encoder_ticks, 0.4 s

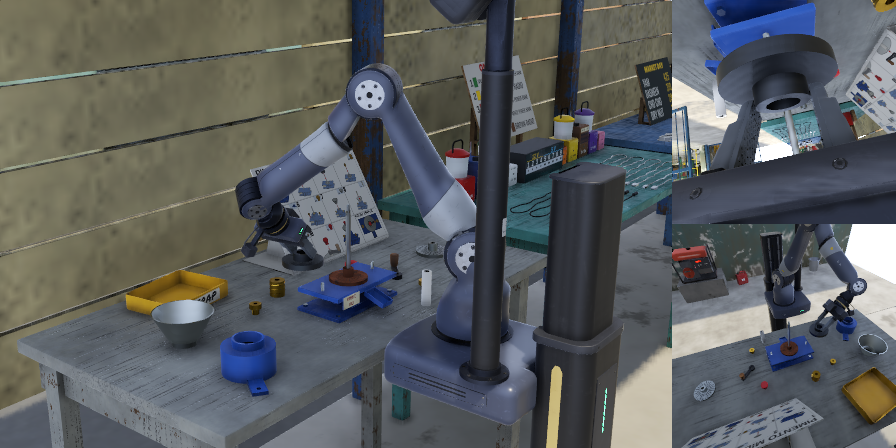R joints -27 38 89 -43 77 -50, 481 44 175, 7 -71 -70, 100 10 0, 43. Torso joints 520. Base. Camera -799 1441 817, 62 -73 -29, -77 -64 -1
1746,2485,3057,1559,2926,1481,43,520,0,0,2048

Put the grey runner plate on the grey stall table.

1682,2630,3007,1576,2888,1583,33,520,0,0,2048
